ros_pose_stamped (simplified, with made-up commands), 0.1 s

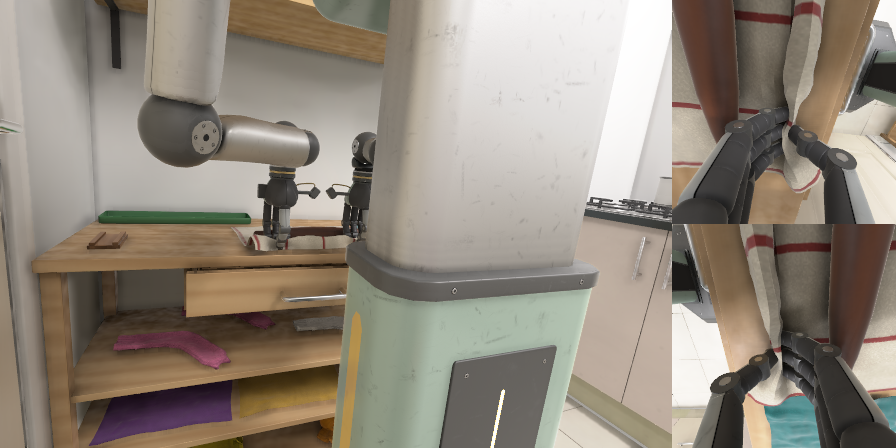R 411 -125 819, 0 1 -100, 100 7 0, 0, tips 0 -15 146, 23 1 147, 0 2 147, -23 2 147. L 395 84 818, 0 0 -100, -100 -7 0, 0, tips 0 13 145, 23 -1 147, 0 -5 147, -23 -1 146. Base. Camera -362 238 1014, 92 -36 -19, -35 -93 8
right_pose: {position: {x: 0.4106, y: -0.1253, z: 0.8187}, orientation: {x: -0.683, y: -0.731, z: -0.004, w: 0.002}}
right_gripper: {position: 0.0000}
right_thumb: {thumb_x: 0.0000, thumb_y: -0.0151, thumb_z: 0.1457}
right_index: {index_x: 0.0230, index_y: 0.0009, index_z: 0.1471}
right_middle: {middle_x: 0.0000, middle_y: 0.0022, middle_z: 0.1473}
right_ring: {ring_x: -0.0230, ring_y: 0.0022, ring_z: 0.1468}
left_pose: {position: {x: 0.3955, y: 0.0842, z: 0.8184}, orientation: {x: -0.730, y: 0.683, z: -0.002, w: 0.002}}
left_gripper: {position: 0.0002}
left_thumb: {thumb_x: 0.0000, thumb_y: 0.0128, thumb_z: 0.1448}
left_index: {index_x: 0.0230, index_y: -0.0014, index_z: 0.1467}
left_middle: {middle_x: 0.0000, middle_y: -0.0051, middle_z: 0.1471}
left_ring: {ring_x: -0.0230, ring_y: -0.0006, ring_z: 0.1464}
base: {forward: 0.0000, left: 0.0000, turn_left: 0.000}

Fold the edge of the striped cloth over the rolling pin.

right_pose: {position: {x: 0.4102, y: -0.1260, z: 0.8159}, orientation: {x: -0.683, y: -0.731, z: -0.004, w: 0.001}}
right_thumb: {thumb_x: 0.0000, thumb_y: -0.0101, thumb_z: 0.1437}
right_index: {index_x: 0.0230, index_y: -0.0010, index_z: 0.1461}
right_middle: {middle_x: 0.0000, middle_y: -0.0008, middle_z: 0.1463}
right_ring: {ring_x: -0.0230, ring_y: 0.0012, ring_z: 0.1458}
left_pose: {position: {x: 0.3935, y: 0.0851, z: 0.8148}, orientation: {x: -0.730, y: 0.683, z: 0.000, w: 0.002}}
left_gripper: {position: 0.0000}
left_thumb: {thumb_x: 0.0000, thumb_y: -0.0012, thumb_z: 0.1398}
left_index: {index_x: 0.0230, index_y: 0.0046, index_z: 0.1436}
left_middle: {middle_x: 0.0000, middle_y: 0.0019, middle_z: 0.1442}
left_ring: {ring_x: -0.0230, ring_y: 0.0054, ring_z: 0.1434}
base: {forward: -0.0001, left: 0.0000, turn_left: 0.000}
